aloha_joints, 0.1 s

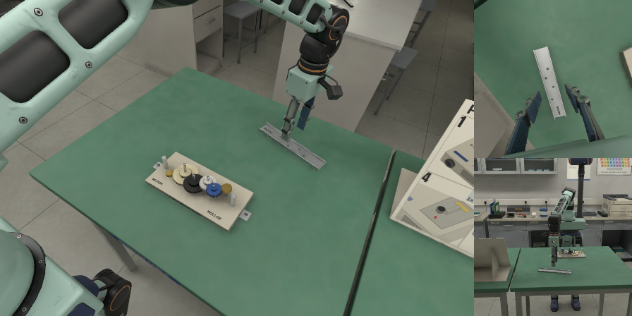R joints 5 64 -21 56 21 64 79, 668 -165 77, 0 0 -100, -97 24 0, 60. Torso joints 384. Base. Camera 109 -293 564, 58 31 -75, 52 -85 5
[0.083, 1.123, -0.373, 0.970, 0.371, 1.109, 1.388, 0.43, 0.384, 0.000, 0.000, 0.000]

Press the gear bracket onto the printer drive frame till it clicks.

[0.087, 1.131, -0.372, 0.959, 0.374, 1.101, 1.388, 0.43, 0.384, 0.000, 0.000, 0.000]
